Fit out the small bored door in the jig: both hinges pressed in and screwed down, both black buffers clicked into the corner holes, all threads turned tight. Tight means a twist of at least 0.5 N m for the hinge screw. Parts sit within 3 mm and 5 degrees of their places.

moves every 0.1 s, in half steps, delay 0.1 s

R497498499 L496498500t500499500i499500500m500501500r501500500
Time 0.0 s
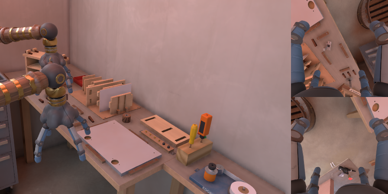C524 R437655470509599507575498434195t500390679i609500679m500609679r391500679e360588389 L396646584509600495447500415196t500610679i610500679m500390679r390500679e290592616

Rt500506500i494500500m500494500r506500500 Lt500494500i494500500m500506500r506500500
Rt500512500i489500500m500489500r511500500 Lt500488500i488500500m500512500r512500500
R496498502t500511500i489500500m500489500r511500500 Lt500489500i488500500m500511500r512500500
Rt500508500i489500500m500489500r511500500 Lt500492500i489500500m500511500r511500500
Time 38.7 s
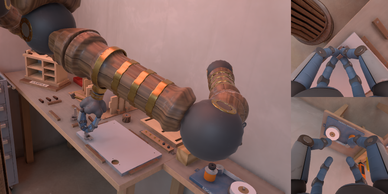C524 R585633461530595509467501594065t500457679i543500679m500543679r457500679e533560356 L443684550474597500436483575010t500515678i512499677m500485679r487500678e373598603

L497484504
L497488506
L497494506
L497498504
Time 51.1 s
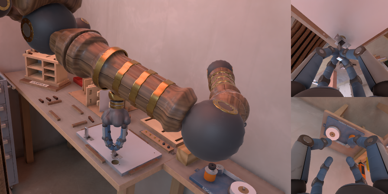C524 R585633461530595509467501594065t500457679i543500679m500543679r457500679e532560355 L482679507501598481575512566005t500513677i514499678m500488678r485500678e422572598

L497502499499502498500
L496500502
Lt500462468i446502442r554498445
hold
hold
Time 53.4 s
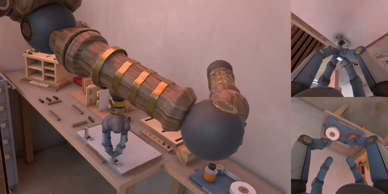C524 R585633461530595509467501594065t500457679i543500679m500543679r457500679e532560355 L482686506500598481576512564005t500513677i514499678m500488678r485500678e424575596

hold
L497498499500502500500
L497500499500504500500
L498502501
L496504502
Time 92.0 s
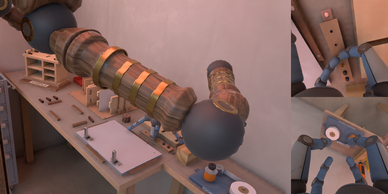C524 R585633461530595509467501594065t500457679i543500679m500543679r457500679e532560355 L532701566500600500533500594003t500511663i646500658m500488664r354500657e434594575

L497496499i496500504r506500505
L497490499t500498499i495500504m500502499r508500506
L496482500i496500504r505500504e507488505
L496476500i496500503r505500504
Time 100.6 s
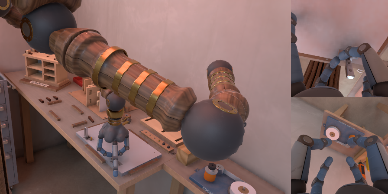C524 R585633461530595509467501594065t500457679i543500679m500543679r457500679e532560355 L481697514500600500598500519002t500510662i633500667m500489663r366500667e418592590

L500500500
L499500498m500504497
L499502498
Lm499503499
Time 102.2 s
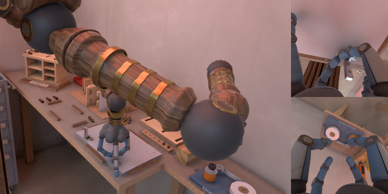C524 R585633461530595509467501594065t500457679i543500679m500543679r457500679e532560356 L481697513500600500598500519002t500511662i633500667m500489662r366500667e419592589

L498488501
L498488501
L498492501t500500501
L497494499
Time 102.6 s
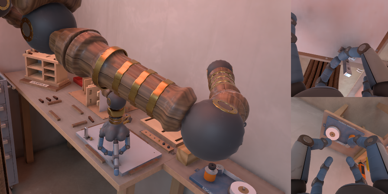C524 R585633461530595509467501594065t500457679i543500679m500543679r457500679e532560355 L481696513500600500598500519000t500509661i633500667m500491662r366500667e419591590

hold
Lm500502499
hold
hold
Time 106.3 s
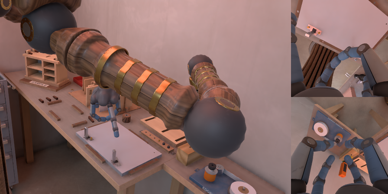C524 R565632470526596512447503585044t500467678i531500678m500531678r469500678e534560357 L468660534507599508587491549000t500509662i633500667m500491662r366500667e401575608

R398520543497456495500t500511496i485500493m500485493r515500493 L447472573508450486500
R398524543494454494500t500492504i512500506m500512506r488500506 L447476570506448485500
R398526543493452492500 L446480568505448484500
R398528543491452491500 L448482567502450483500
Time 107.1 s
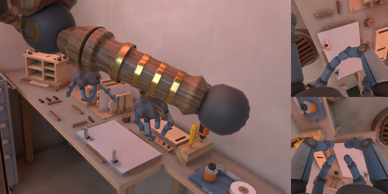C524 R521645490526595518406520527045t500467679i532500679m500532679r468500679e545562381 L446650566519596522521474594000t500509662i633500667m500491662r366500667e352578613

R404544541481454503500 L454486562491450487500
R409548541478456510500 L454486562491448489500
R412554539478458514500 L455486564491448489500e413522459
R421558535480462518500 L455488564491450487500
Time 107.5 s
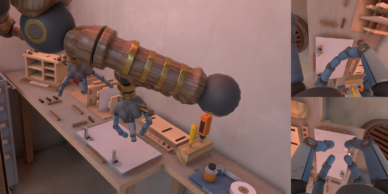C524 R500656499517598511402518490046t500467679i532500679m500532679r467500679e551565408 L436647580520595523480481596000t500509662i633500667m500491662r366500667e328580606

R431558529483466519500 L454488562491450487500
R448554522488474516500 L455488559490450490500
R462550514493482513500 L455488559490450490500
R479538507498488508500 L456490561491448489500
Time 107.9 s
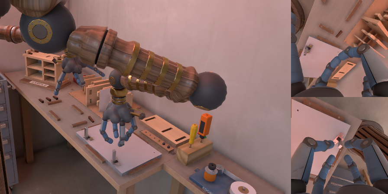C524 R486667505505600502406505467046t500467679i532500679m500532679r467500679e549571427 L427645593520596522447491585000t500509662i633500667m500491662r366500667e310585595

R488526502500492504500 L456490561491448489500
R495512498 L455490564491450491500
L453490565492450493500
L453490565493448495500
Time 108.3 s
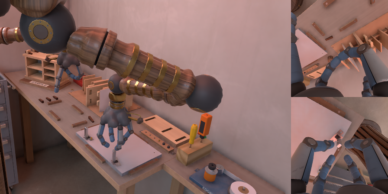C524 R483674506500600500408500461046t500467679i532500679m500532679r467500679e547575431 L417643608519596522418503557000t500509662i633500667m500491662r366500667e300589585

L453492567494448497500
L452492570496448497500
L450492571498448496500
L448494575500448496500
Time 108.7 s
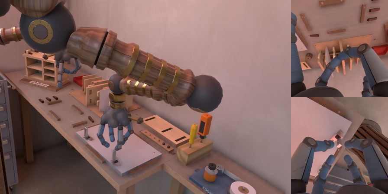C524 R483674507500600500408500461046t500467679i532500679m500532679r467500679e547575430 L404642626512596523402509515000t500509662i633500667m500491662r366500667e298593580

L444496577502450495500
L442496578504452495500
L446498576504454495500
L454502566504464495500
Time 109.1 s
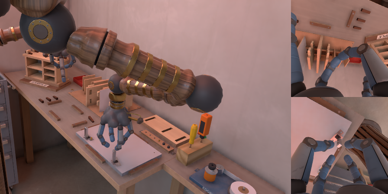C524 R483674506500600500408501461046t500467679i532500679m500532679r467500679e547575430 L392641644507596527404514477000t500509662i633500667m500491662r366500667e297596577

L461504553505472497500
L472506536505482497500
L484506520504490498500
L493502508502494499500
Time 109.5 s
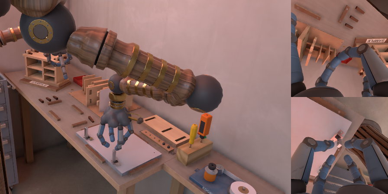C524 R483674507500600500408501461046t500467679i532500679m500532679r467500679e547575430 L384643655505595530410517460000t500509662i633500667m500491662r366500667e297598575

hold
hold
hold
hold
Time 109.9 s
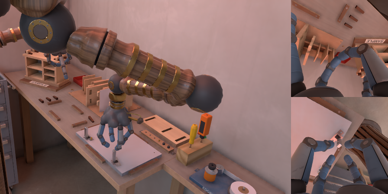C524 R483674506500600500408500461046t500467679i532500679m500532679r467500679e547575430 L383643656504595530411518457000t500509662i633500667m500491662r366500667e298599575

hold
R501500497 L501496493
L502496492
hold
R501498497
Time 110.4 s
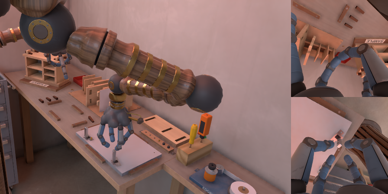C524 R483674507500600500408500461046t500467679i532500679m500532679r467500679e548575430 L384643655504595530411518458000t500509662i633500667m500491662r366500667e298599575

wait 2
Lt500505504i499500501m500496503r502500501
Lt500524515i493500505m500476515r508500505
Lt500558523i484500509m500446522r516500509
Lt500579514i480500509m500416514r520500509
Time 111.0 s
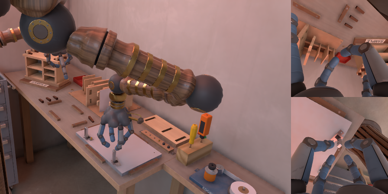C524 R483674507500600500408500461046t500467679i532500679m500532679r467500679e548574430 L384643655504595530411517458028t500525673i629500670m500477672r371500670e298599575

Lt500569501i484500507m500427502r516500507
Lm500454495
Lt500519495m500478495
hold
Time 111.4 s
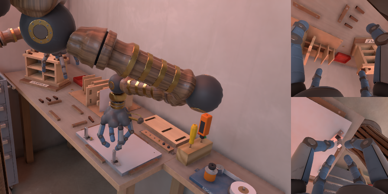C524 R483674507500600500408500461046t500467679i532500679m500532679r467500679e548574430 L384643655504595530411517458189t500604681i611500679m500396681r389500679e298599575

Lt500503499i499500500m500497499r501500500
R499504498 Lt500489499i493500500m500505499r507500500
R499512498498500501500 Lt500487500i488500500m500511499r512500500
R498524496 Lt500489500i489500500m500510500r512500500
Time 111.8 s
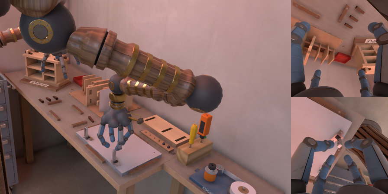C524 R483674507500600500408500461046t500467679i532500679m500532679r467500679e547575430 L384643655504595530411517458188t500602679i605500679m500395679r395500679e298599575

R498536496 Lt500494500i489500500m500511500r511500500
R499540498 Lt500495500i489500500m500511500r511500500
R501536497 Lt500496500i489500500m500511500r511500500
R498528496 Lt500495500i489500500m500511500r511500500
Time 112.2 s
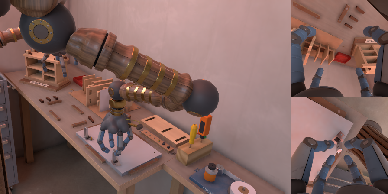C524 R483682507500600499408500461046t500467679i532500679m500532679r467500679e546579431 L384643655504595530411517458163t500592679i590500679m500410679r410500679e298599575

R499520498 Lt500493500i489500500m500511500r511500500
R501510497 Lt500492500i489500500m500511500r511500500
Lt500492500i489500500m500511500r511500500
Lt500492500i488500500m500512500r512500500
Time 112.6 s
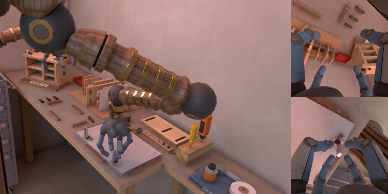C524 R483686507500600499408500461046t500467679i532500679m500532679r467500679e545581431 L384643655504595530411517458141t500584679i577500679m500423679r424500679e298599575

Lt500491500i488500500m500512500r512500500
Lt500491500i488500500m500512500r512500500
R499500498 Lt500491500i488500500m500512500r512500500
Lt500489500i488500500m500512500r512500500
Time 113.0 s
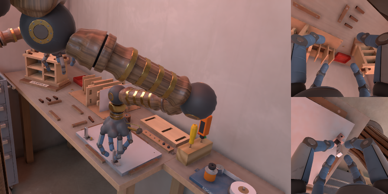C524 R483686507500600499408500461046t500467679i532500679m500532679r467500679e545581431 L384643655504595530411517458116t500573679i562500679m500437679r438500679e298599575

Lt500488500i487500500m500513500r512500500
Lt500488500i487500500m500513500r513500500
Lt500487500i487500500m500513500r513500500
Lt500487500i487500500m500513500r513500500
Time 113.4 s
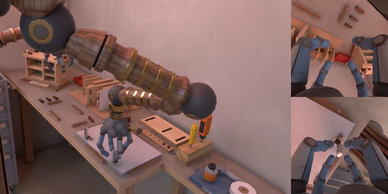C524 R483686507500600499408500461046t500467679i532500679m500532679r467500679e545581431 L384643655504595530411517458085t500558679i547500679m500453679r453500679e298599575

Lt500487500i487500500m500513500r513500500
Lt500487500i487500500m500513500r513500500
Lt500487499i486500499m500514499r513500499
Lt500487499i486500499m500514499r514500499
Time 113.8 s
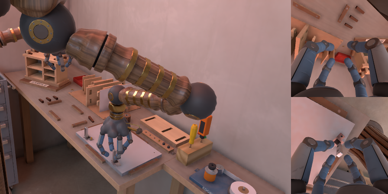C524 R483686507500600499408500461046t500467679i532500679m500532679r467500679e545581431 L384643655504595530411517458053t500540679i531500680m500468680r469500680e298599575

Lt500487499i487500499m500513499r513500499
Lt500489500i494500500m500506500r505500500
Lt500489501i496500500m500505500r505500500
Lt500499500i497500499m500503499r503500499
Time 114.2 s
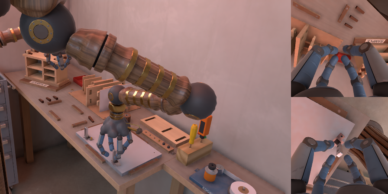C524 R483686507500600499408500461046t500467679i532500679m500532679r467500679e545581431 L384643655504595530411517458024t500525679i519500679m500481679r481500679e298599575

Lt500499499i494500498m500506498r506500498
Rt500502500i499500500m500499500r501500500 Lt500495500i499500500m500501500r501500500
Rt500505500i495500500m500495500r505500500 Lt500496499i498500499m500503499r503500499
Rt500505500 Lt500497499i498500499
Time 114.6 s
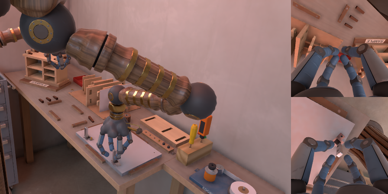C524 R483686507500600499408500461044t500468679i532500679m500532679r468500679e545581431 L384643655504595530411517458015t500519679i515500678m500485678r485500678e298599575

Rt500505500i495500500m500495500r505500500 Lt500500501i501500500m500499500r499500500
Rt500505500i495500500m500495500r505500500 Lt500498500i498500499m500501499r502500499
Rt500505500i495500500m500495500r505500500
Rt500505500i495500500m500495500r505500500 Lt500499500i502500501m500498501r498500501
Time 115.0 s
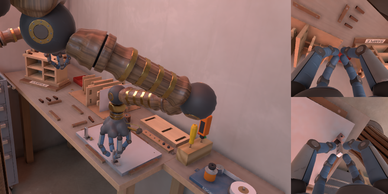C524 R483686507500600499408500461031t500475679i526500679m500526679r474500679e545581431 L384643655504595530411517458012t500518679i514500677m500486677r486500677e298599575

Rt500505500i495500500m500495500r505500500
Rt500505500i495500500m500495500r505500500
Rt500505500i495500500m500495500r506500500
Rt500505500i494500500m500494500r506500500
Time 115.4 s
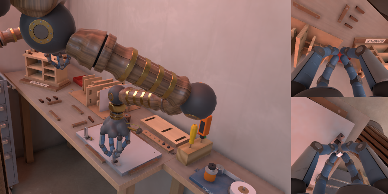C524 R483686507500600499408500461019t500481679i520500679m500520679r480500679e545581431 L384643655504595530411517458014t500517679i516500678m500484678r484500678e298599575

Rt500505500i494500500m500494500r506500500
Rt500505500i494500500m500494500
Rt500500499i499500499m500494500r501500499
R500500496t500514492i478500487m500480488r522500487
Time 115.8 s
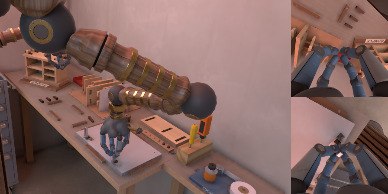C524 R483686507500600499408500461010t500485680i517500681m500515680r483500681e545581431 L384643655504595530411517458014t500517679i516500678m500484678r484500678e298599575

Rt500530478i457500465m500459466r543500466
Rt500542464i444500442m500447442r556500442
R499496498t500542463i444500440m500446440r556500440
R499494498t500541464i444500441m500447441r556500441
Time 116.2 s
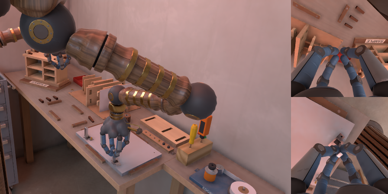C524 R483686507500600499408500461005t500487678i515500679m500512679r486500679e545581431 L384643655504595530411517458014t500517679i516500678m500484678r484500678e298599575

R501492497r555500442
R501490497
R500488496
R498488496
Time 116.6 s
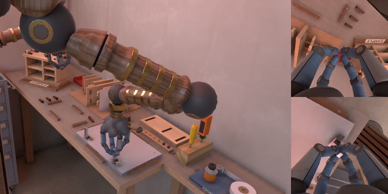C524 R483685507500600499408500461005t500488678i515500679m500512679r486500679e545580431 L384643655504595530411517458014t500517679i516500678m500484678r484500678e298599575

R499488498
R501488497
hold
hold
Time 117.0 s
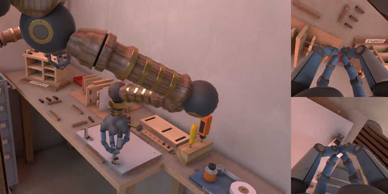C524 R483682507500600499408500461005t500488678i515500679m500512679r486500679e546579431 L384643655504595530411517458014t500517679i516500678m500484678r484500678e298599575

hold
R499496498500494500500
R500496496502488499500
R502496495502480499500
R502496495501472502500
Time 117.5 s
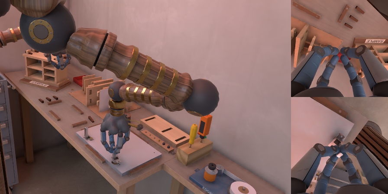C524 R483682507500600500410500457005t500488678i515500679m500512679r486500679e546578431 L384643655504595530411517458014t500517679i516500678m500484678r484500678e298599575

R502496495501470502500
R502498495502474499500
R500498496502482499500
R498498496500490500500
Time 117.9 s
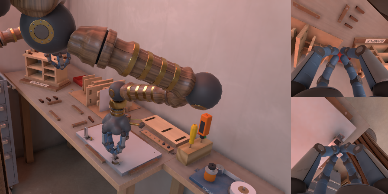C524 R483682506500600500419500441005t500488678i515500679m500512679r486500679e548573433 L384643655504595530411517458014t500517679i516500678m500484678r484500678e298599575

R500500496500496500500
R501500497t500540465m500446440r555499442
hold
hold
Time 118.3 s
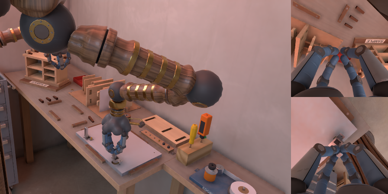C524 R483682506500600501424501435005t500487678i515500679m500512679r486500679e548572434 L384643655504595530411517458014t500517679i516500678m500484678r484500678e298599575

R499502498
R498506496
R498506496501498497500
R499506498
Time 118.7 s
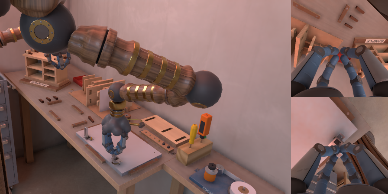C524 R483683506500600501424501435005t500487678i515500679m500512679r486500679e548573434 L384643655504595530411517458014t500517679i516500678m500484678r484500678e298599575

R498508496
R498508496
R499508498
R501508497
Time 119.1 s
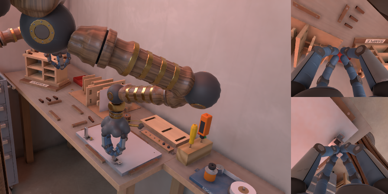C524 R483685506501600501424501435005t500487678i515500679m500512679r486500679e547574435 L384643655504595530411517458014t500517679i516500678m500484678r484500678e298599575

R501506497
hold
hold
hold
R501500497500498500500
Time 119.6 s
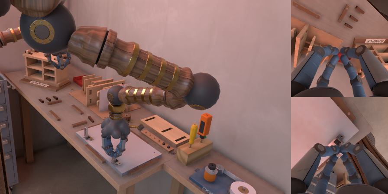C524 R483686506501600501424501435005t500487678i515500679m500512679r486500679e547575435 L384643655504595530411517458014t500517679i516500678m500484678r484500678e298599575

R501500497500496500500
R499502498
R498504496
R500508496
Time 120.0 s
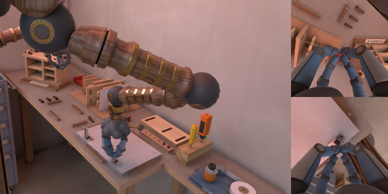C524 R483687506501600501426501433005t500487678i515500679m500512679r486500679e547575435 L384643655504595530411517458014t500517679i516500678m500484678r484500678e298599575

R500510496t500540466i444499442r555498443
R500512496
R500516496
R500520496t500541465i444500442m500447442r556500442
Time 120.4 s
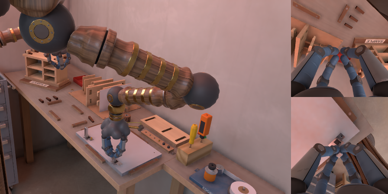C524 R483687506501600501426502433005t500487678i514500679m500512678r486500678e547575435 L384643655504595530411518458014t500517679i516500678m500484678r484500678e298599575

R501522497
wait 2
R500510496t500523485i466500476m500467476r534500476
R500502496t500500499i499500500m500499500r501500500
R500500496t500499500i501500500m500501500r499500500
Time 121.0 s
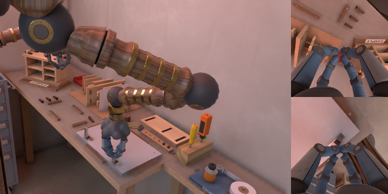C524 R483687506501600501426502433005t500488678i515500679m500512678r486500678e547575435 L384643655504595530411518458014t500517679i516500678m500484678r484500678e298599575

R498502496t500499499
Rt500499499i501500499m500501499r499500499
R498498496t500498499i501500499m500502499r499500499
R498482496t500491500i508500499m500510499r492500499
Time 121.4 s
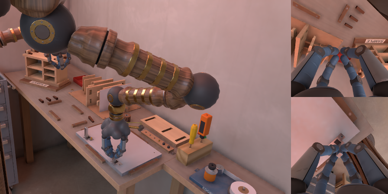C524 R483687506501600501426501433011t500484678i517500679m500515679r483500679e547575436 L384643655504595530411517458014t500517679i516500678m500484678r484500678e298599575

R501460497t500484500i515500499m500516500r485500499
R505434497505504497500t500482501i517500500m500518501r483500500
R507412496510508492500t500485501i516500501m500517501r484500501
R520396496518516488500
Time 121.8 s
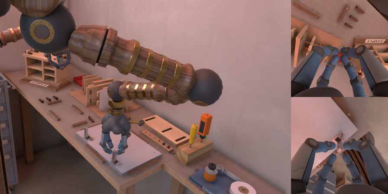C524 R483679506502600502425503434040t500469678i530500678m500529678r471500678e548570434 L384643656504595530411517458014t500517679i516500678m500484678r484500678e298599575

R535388497525522486500
R548388501520526491500
R559392504512528498500
R571398504507528501500
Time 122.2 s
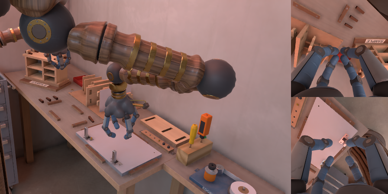C524 R491654507512598516417519448059t500460679i540500679m500539679r461500679e552559423 L384643655504595530411518458014t500517679i516500678m500484678r484500678e298599575

R579404507504528503500
R584414506505526502500
R584428506508524498500
R575448504511518494500
